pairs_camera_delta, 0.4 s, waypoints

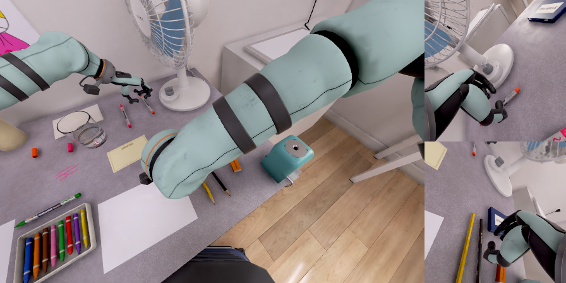R -23 43 388, 18 54 82, 2 -84 55, 7, tips 14 26 91, 15 53 91, 5 37 62. L -249 -145 502, 0 55 83, -81 49 -32, 9, tips 14 -24 91, 15 -55 91, 5 -36 63. Base. Head 0 33. Camera 387, 0 -55 -84

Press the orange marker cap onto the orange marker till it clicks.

R: position x=+0 y=+0 z=+0 thumb thumb_x=+0 thumb_y=-1 thumb_z=+0 index index_x=+0 index_y=-1 index_z=+0 middle middle_x=+0 middle_y=+0 middle_z=+0 | L: position x=-12 y=-32 z=+21 rotation rx=+0.5 ry=-0.3 rz=+0.0 grip=-1 thumb thumb_x=+0 thumb_y=+0 thumb_z=+0 index index_x=+0 index_y=+0 index_z=+0 middle middle_x=+0 middle_y=+0 middle_z=+0 | base forward=+0 left=+0 turn_left=+0.0
